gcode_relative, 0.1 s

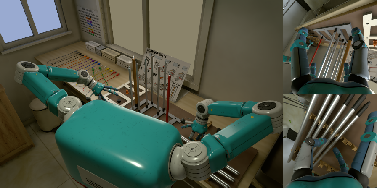R 375 -213 97, -16 7 -98, 88 -44 -17, 28, tips 0 -21 123, 97 0 108, 0 21 123, -96 0 108. L 377 321 191, 23 -72 -66, 9 69 -72, 126, tips 0 73 123, 73 0 123, 0 -73 123, -73 0 123. Base. Camera -363 -321 946, 69 40 -61, 48 -88 -3

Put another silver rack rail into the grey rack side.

T1 G91 G1 X-2.6 Y-3.5 Z-2.6 A-0.8 B-2.4 C2.8 S27.4
